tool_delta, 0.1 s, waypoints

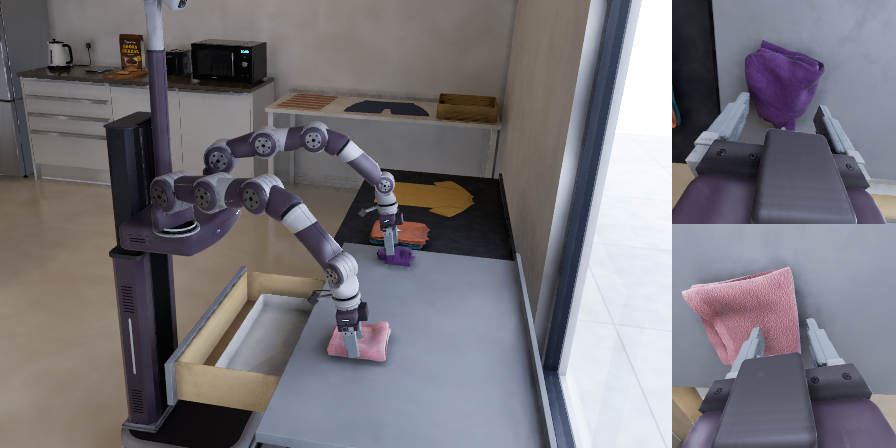R 79 862 1363, 20 98 9, -14 12 -98, 62. L 221 848 1959, 17 98 -4, -21 -1 -98, 94. Base. Camera 1723, 1 37 93, 100 -4 0

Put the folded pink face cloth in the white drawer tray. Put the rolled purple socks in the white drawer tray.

R499502518500501500500 L500499524501502500500 B500500500
